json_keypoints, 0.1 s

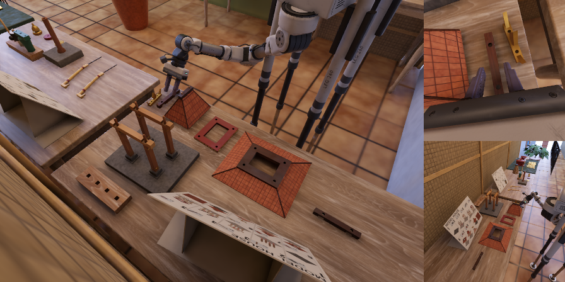R 586 -360 41, 57 11 -82, 20 -98 0, 36. Base. Camera 1051 418 776, -43 -45 -78, -73 69 0
{"arm": {"points": [517.7, -373.1, 138.6, 580.2, -332.5, 40.5, 591.2, -387.4, 40.8]}, "base": [0.0, 0.0, 0.000]}

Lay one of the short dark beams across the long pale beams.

{"arm": {"points": [527.6, -370.2, 122.7, 590.1, -330.4, 24.3, 601.0, -385.3, 24.9]}, "base": [-0.1, 0.0, 0.000]}
